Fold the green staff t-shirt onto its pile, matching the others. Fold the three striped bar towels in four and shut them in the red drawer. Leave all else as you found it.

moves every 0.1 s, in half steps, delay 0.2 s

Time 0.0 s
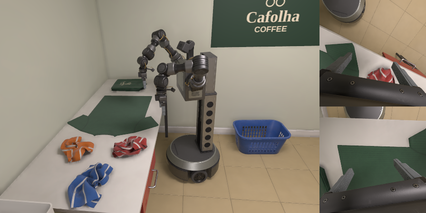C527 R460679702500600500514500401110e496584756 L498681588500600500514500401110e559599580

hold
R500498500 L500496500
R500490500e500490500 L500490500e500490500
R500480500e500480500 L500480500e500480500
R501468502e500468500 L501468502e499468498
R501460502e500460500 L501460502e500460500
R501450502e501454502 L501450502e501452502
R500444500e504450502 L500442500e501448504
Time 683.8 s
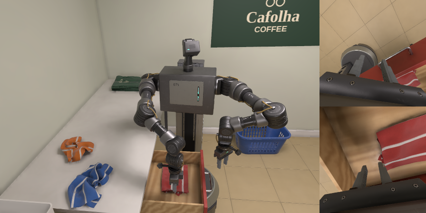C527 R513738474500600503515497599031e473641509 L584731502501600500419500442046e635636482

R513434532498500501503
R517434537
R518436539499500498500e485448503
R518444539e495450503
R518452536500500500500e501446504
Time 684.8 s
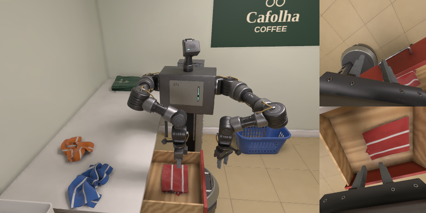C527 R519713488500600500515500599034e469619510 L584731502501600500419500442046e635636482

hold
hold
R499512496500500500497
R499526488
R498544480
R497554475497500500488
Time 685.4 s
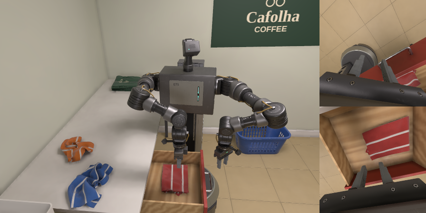C527 R519716488500600501515500599031e469620510 L584731502501600500419500442046e635636482

R497564475
R495568476497498500494
R497572478
R496572481496500501495
R498572484
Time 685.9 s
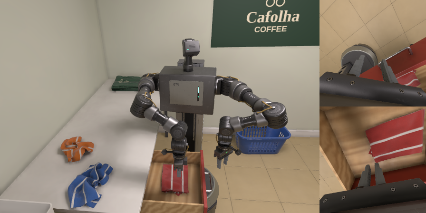C527 R519731481500600499514501599013e472632509 L584731502501600500419500442046e635636482

R498572487497500500495
R500572493e520548503
R499570496497500500500
R500564497
R499556498498500501500
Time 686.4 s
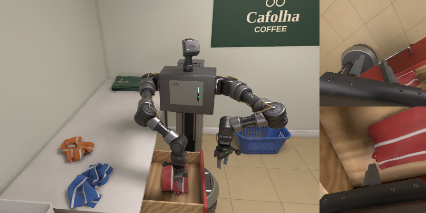C527 R518750479500600498514502599000e477645510 L584731502501600500419500442046e635636482

R500542500
R500532503
R500522500e502526506
R500518500e497526507
R500516500
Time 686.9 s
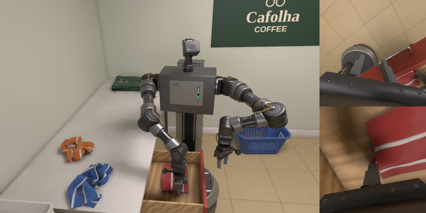C527 R518760478499600497514503599000e480654511 L584731502501600500419500442046e635636482

R500514500
R500510500
R501510502
hold
hold
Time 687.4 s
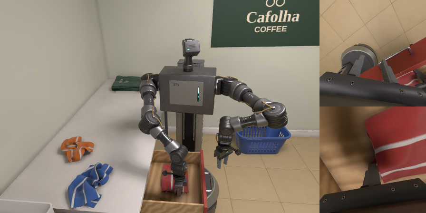C527 R518763478499600497514503599000e480658512 L584731502501600500419500442046e635636482

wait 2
R503504500
R507504500
R516504498
R523504498 L500500500
R529504496
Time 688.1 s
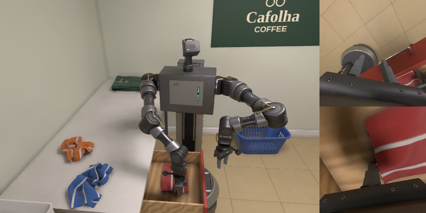C527 R519763478499600497514503599000e482658512 L584731502501600500419500442046e635636482

R534504496
R534504496e533518508
R535504497
R530504498
R528504497
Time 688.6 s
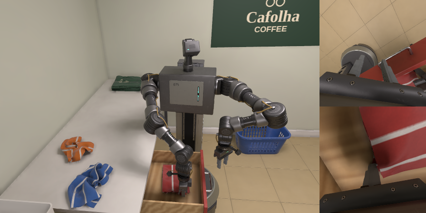C527 R526763477499600497514503599000e489660514 L584731502501600500419500442046e635636482

R519504496
R513502498
R505494497
R501482494499500498510
R498470494500500500507
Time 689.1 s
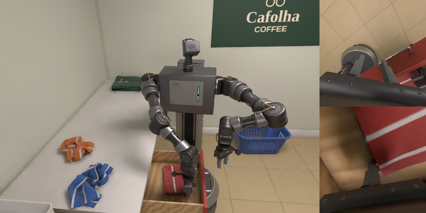C527 R531763476499600497514503599000e494661514 L584731502501600500419500442046e635636482

R493462497500500500512
R493452500
R488442501500500500514
R487432502
R485428503502500499504
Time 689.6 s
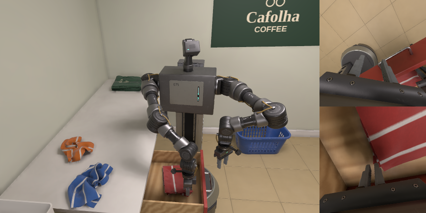C527 R530753476499600497514503599018e489654512 L584731502501600500419500442046e635636482

R486426508
R484426512503500500504
R484426516503500500500
R484426519503500500504e468442496
R486428522e472430495
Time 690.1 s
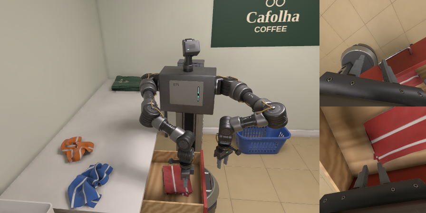C527 R526734478500600498514502599026e479641509 L584731502501600500419500442046e635636482

R483428524503500500500e470426499
R485436528e475432503
R487444524504500499504e479438505
R491458519e486454505
R492470513e491470504
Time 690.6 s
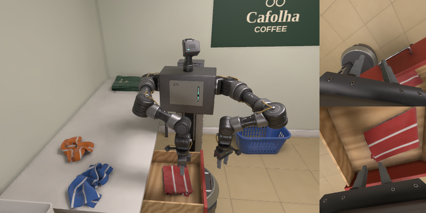C527 R523717484500600499514501599034e473624509 L584731502501600500419500442046e635636482

R496484508
hold
hold
hold
hold
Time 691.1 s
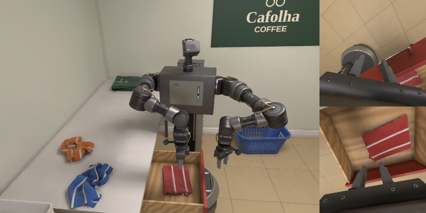C527 R521713486500600500514500599034e471620510 L584731502501600500419500442046e635636482

hold
R500492500e500494500 L500492500e500492500
R500480500e500480500 L500480500e500480500
R500464500e500464500 L500464500e500464500
R500452503e498454501 L500452503e500454500
R500448503e498454501 L500448503e500452500
R498454501e498458501 L500454500e500456500
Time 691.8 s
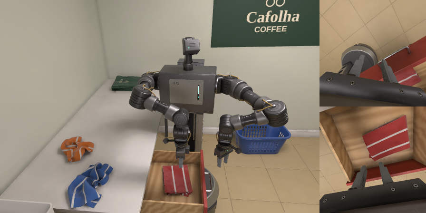C527 R522708485500600500514500599034e471614510 L584726502501600500419500442046e635629482

R500464500e500464500 L500464500e500464500
R500466500e500466500 L500466500e500466500
R500466500e500466500 L500466500e500466500
R500466500e500466500 L500466500e500466500
R500466500e500468500 L498468501e500468500
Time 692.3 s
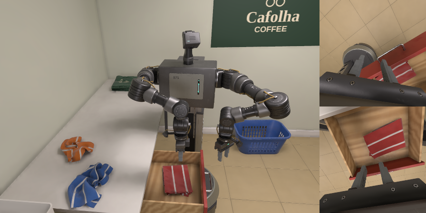C527 R521697486500600500514500599034e471604510 L584714502501600500419500442046e635619482

R500466500e500468500 L498466501e500468500
R500466500e500466500 L500466500e500466500
R500468500e500466500 L500468500e500466500
R500468500e500466500 L500468500e500466500
R500466500e500468500 L501466502e503466500
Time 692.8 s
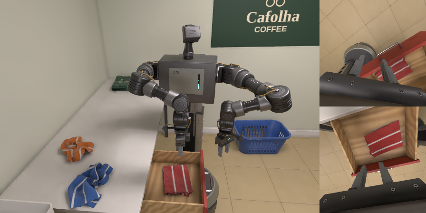C527 R521688486500600500514500599034e471596510 L584706502501600500419500442046e635611482

R500466500e500468500 L500466500e500468500
R500470500e502470499 L500470500e500470500
R500480500e502474499 L498480501e497478500
hold
hold
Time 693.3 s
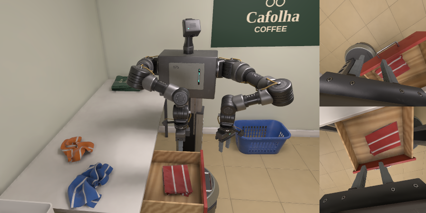C527 R522681486500600500514500599034e471588510 L584699502501600500419500442046e635603482

hold
hold
hold
L500498500
B500500495
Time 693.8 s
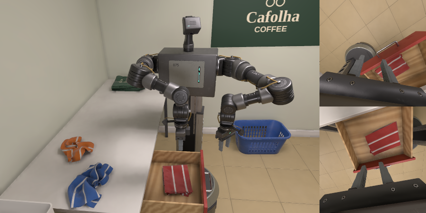C527 R522681486500600500514500599034e471588510 L584699502501600500419500442046e635603482

B500500486
B500500474
R496500501 B500500463
L496498501 B500500452
B500500443
R497500502 B500500435
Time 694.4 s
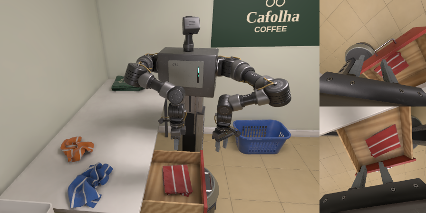C527 R512681488500600500522500598034e462588518 L576699499500600500414500448046e622603474

B500500429
L498500501 B500500423
B500500420
B500500417
R500498503 L498498501 B500500417
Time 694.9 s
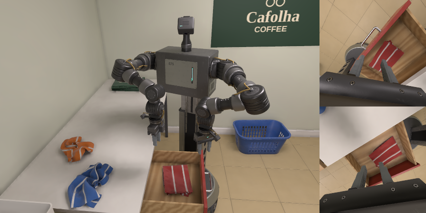C527 R484681500500600500545500589034e442588543 L548699495500600500404500471046e585603459

B500500419
B500500422
B500500425
B500500431
B500500438
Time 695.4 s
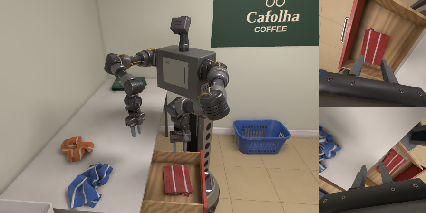C527 R454681525500600500571500570034e428588575 L513698499500600499400500503046e541603453

R502500499 L502500499 B500500447
B500500457
B500500468
L504500499 B500500478
hold
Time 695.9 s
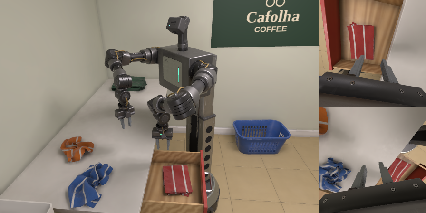C527 R441681543500600500583500556034e425588596 L495698507500600499402500521046e514603456

R502498496 B506500501
L502500499 B519500511
R499500496 B535501519
B548501526
B556501529
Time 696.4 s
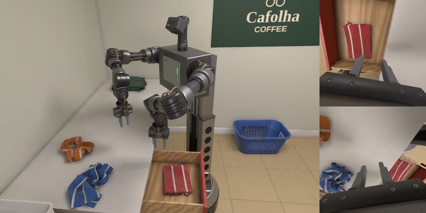C527 R438680541500600500583501556034e419588592 L492698505500600499402500521046e510603453

L497502495 B559501530
B557502530
B549501527
L504498502 B537501519
B522500511
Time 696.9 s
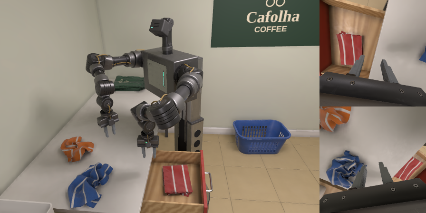C527 R419681514500600500576499565034e396588564 L477699485501600499401501510046e501603436

hold
hold
hold
hold
hold
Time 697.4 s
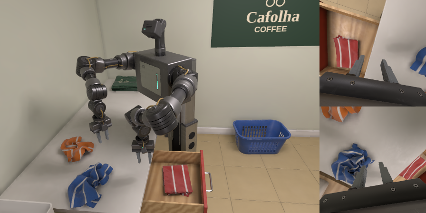C527 R415681508500600500574500567034e392588559 L474698480500600499400500508046e500603432

hold
hold
hold
hold
hold
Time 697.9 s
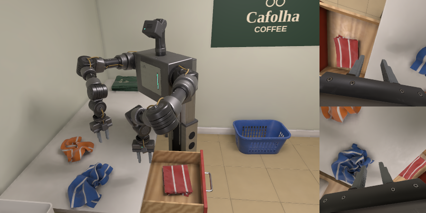C527 R415681507500600500574500567034e392588559 L473699479500600499400500508046e499603432

R503506493497500502500 L491498491498502501500
R506514488493500507500 L481496484496502501500
R513522484489500513500 L471490476493504500500
R518526480486500515500 L465488471493506500500
R518532477483500517500 L460488465491508501500
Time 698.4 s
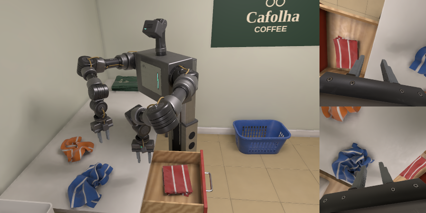C527 R416682506497600497574504567034e393589558 L471698478500600498400500509046e498602433

R518536477482500520500 L456488463490508503500
R515540480482500520500 L453490462490508503500
R514540482482500520500 L453490462490506503500
R513540484482500520500 L453492462490506503500
R512540486482500520500 L454492464490508503500e480484510
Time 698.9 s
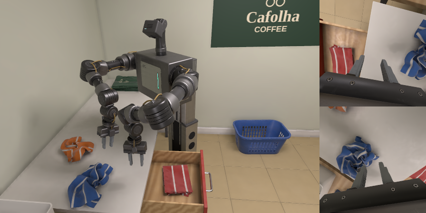C527 R420691501481597483572525565034e399596552 L461695469498599490401500515046e495599434

R512542489481500521500 L453494462490508503500
R509542491481500521500e528550480 L452494463490508503500
R508544494482498520500e522562487 L450498464488512504500
R505544497484498519500e526562489 L449498463486516505500
R504546499484500516500e523564494 L447498464486520505500
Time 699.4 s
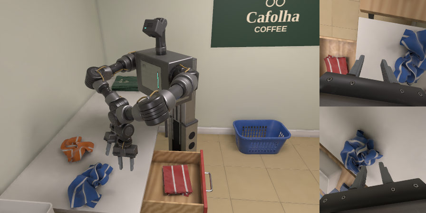C527 R423702498465588468566547559034e406607547 L449694459496598481402500522046e490597437

R505550504484500516500e520576500 L448500466486522505500
R505550507484500516500e522584507 L448500466485522506500
R503550508486500518500e521584509 L451500466485520506500
R501546504486500515500e518578514 L457500471486520505500
R498542501489500513500e510566517 L467498477489518505500
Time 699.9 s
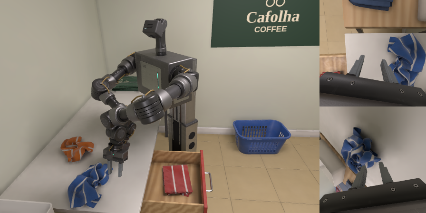C527 R424714498453577457557564552034e412625547 L436693450487595471408500539046e485597439

R491532494e502544516 L477498485493514505500
R489524491e495524513 L487500489495508503500
R491512491e491510509
Re495502503 L497500500498502501500
R500500500
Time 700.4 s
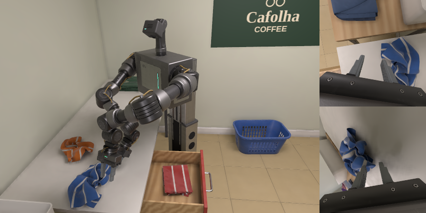C527 R422723497447571453552571548034e412636550 L429693445481592466413500549046e485597439

hold
hold
R495500496
R490500493498500501500e490504507
R485500489e487508512
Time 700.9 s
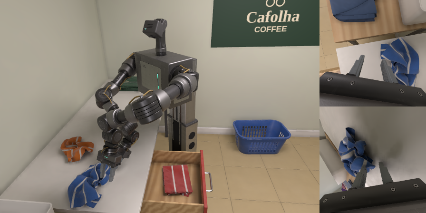C527 R422723497448571453552570548034e412636550 L429693445480592466413500550046e485597439

R485500486e485504510
R484498484e489500508
R486498488e489502508
R491500494e492502506
R496500498
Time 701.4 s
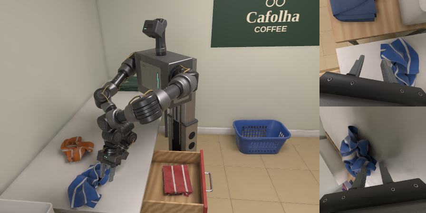C527 R418723493447570453552571547034e409637553 L429693445480592466413500550046e485597439

hold
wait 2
R500502500499500498497
R501502502499500498492e496508508
R502502503e494514512
Re496516512
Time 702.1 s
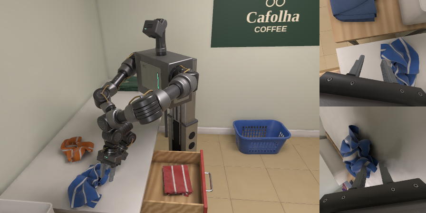C527 R418723493448570452553571547034e408637554 L429693445480592466413500550046e485597439

hold
hold
hold
R500500500
hold
hold
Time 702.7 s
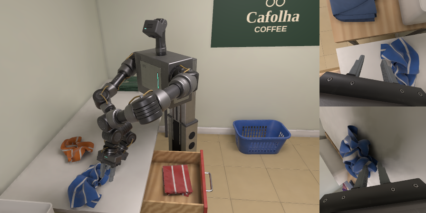C527 R418723493448571452553571547026e408639555 L429693445480592466413500550046e485597439

hold
R500500500
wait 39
R500500500500500500494
Re498506504
R501500502
hold
hold
hold
R500502500500500500495
R501502502
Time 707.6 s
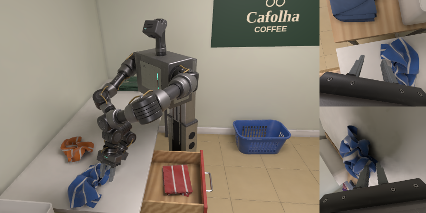C527 R418723493448571452553571547020e407640556 L429693446480592466413500550046e485597439

hold
hold
hold
R500500500500500500495
hold
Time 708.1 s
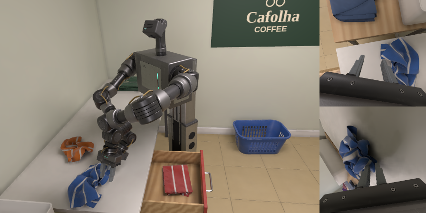C527 R418724494448571452553571547015e407640556 L429693445480592466413500550046e485597439

R501502502
hold
R503500500500500500497
hold
hold
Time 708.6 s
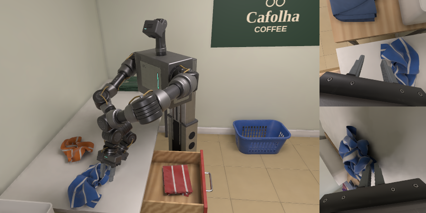C527 R419724494448570452553571547005e407640556 L429693446480592466413500550046e485597439

R500502500
R501502502500500500495
hold
hold
hold
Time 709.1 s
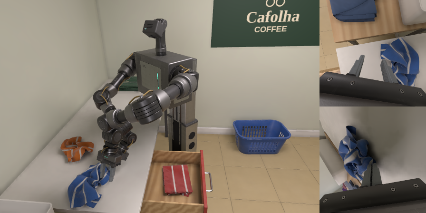C527 R419724494448571452553571547002e408641556 L429693445480592466413500550046e485597439

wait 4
R501490504503500498500
R503478510507500495500
R504466517509502491500
R506460523507502490500
R505454528509500489500e481478504
R506454533512500489500e483460493
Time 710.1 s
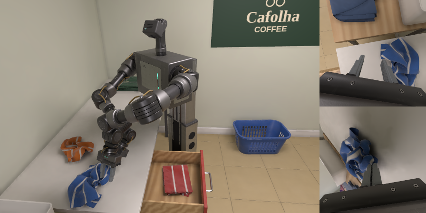C527 R420718497451575456556566550002e405639557 L429693445480592466413500550046e485597439

R504454537513502488500e483434483
R505458541513502488500e482420481
R502460548512502486500e479416488
R502464550512502486500e477412492
R499464554512504486500e476414497
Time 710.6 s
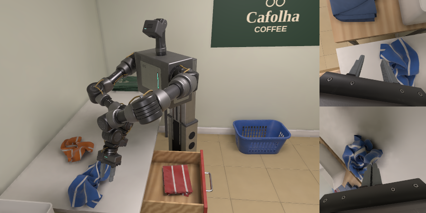C527 R421707506459584463563555556002e400624555 L429694445480592466413500550046e485597439

R499464557514502485500e478410503
R500466559514502485500e481412508
R500468559514502485500e483410507
R500470559512502486500e483422514
R499470560512502486500e476444525
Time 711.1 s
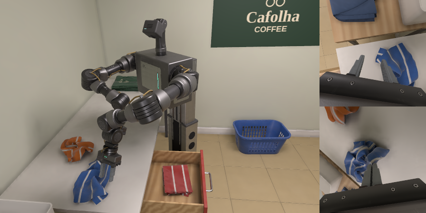C527 R421698520469591473569541559002e395602555 L429693445480592466413500550046e485597439

R499468560512502486500e468456535
R499470557512504486500
R498470556512504486500
R499472557512504486500
R499472557511502487500
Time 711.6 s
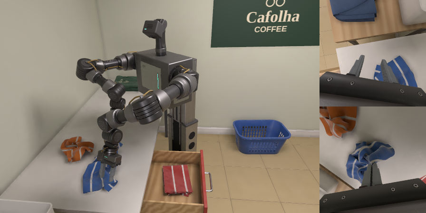C527 R421690536480597484575526561002e388591563 L429693446480592466413500550046e485597439

R499472557511502487500
R497472558511504487500
R496474560510504486500
R497474561510504486500
R496476560511504487500
